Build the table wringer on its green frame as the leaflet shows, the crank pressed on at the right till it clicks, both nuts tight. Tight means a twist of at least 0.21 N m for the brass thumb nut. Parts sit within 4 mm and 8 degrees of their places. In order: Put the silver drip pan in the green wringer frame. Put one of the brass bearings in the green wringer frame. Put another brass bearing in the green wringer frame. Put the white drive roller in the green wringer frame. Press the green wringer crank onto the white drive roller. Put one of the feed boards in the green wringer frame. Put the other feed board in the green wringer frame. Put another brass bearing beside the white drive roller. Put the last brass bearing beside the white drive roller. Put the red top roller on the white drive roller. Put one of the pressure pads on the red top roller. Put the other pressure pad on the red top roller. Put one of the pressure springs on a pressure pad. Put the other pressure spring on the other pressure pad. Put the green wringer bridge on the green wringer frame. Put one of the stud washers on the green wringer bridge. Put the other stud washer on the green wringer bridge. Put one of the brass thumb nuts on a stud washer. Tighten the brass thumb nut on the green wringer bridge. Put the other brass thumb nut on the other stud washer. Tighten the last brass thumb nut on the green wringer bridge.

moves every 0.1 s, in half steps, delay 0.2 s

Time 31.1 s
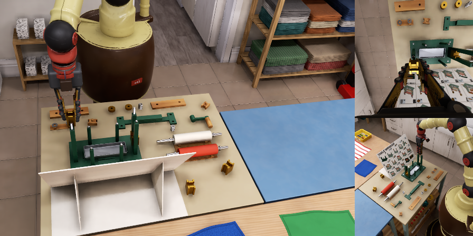C543 R431697458499600500596501527025e442578551

R502496503
R501498504
R501502504
R501504504
R501504504
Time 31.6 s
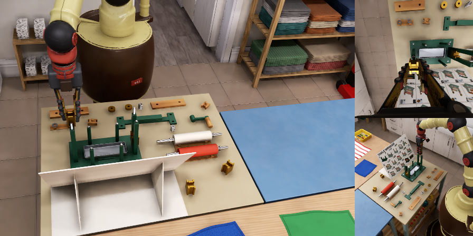C543 R431697458499600500596501527025e442578551

R500504503
R500504503
R500506503
hold
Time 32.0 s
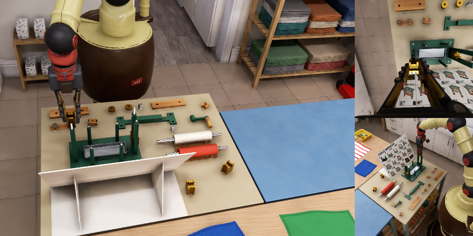C543 R431699459500600500596500527025e442579550

R501498504
hold
hold
hold
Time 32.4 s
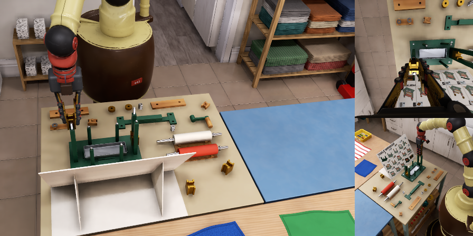C543 R431701459500600500596501527025e442579550

R500520503
R500544503
R500562503
R500564503
R501564504
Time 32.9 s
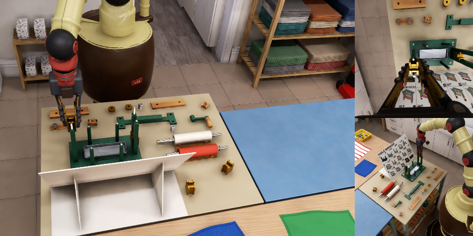C543 R431707459500600500596500527025e441583546

R501562504
R501556504
R500544503
R501530504
